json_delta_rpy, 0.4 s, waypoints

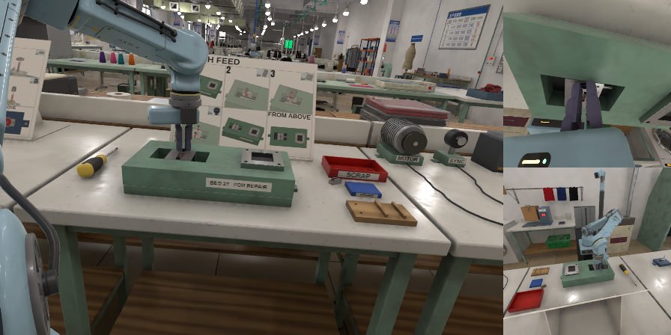R 619 -22 76, 0 0 -100, 41 -91 0, 7. Base. Camera -56 -173 298, 93 -1 -36, 3 -100 8

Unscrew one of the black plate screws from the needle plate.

{"arm": {"position": {"x": 2.2, "y": 1.1, "z": 0.0}, "rotation": {"roll": -0.2, "pitch": 0.3, "yaw": 54.6}, "grip": 0.00}, "base": {"forward": 0.0, "left": -0.1, "turn_left": 0.0}}
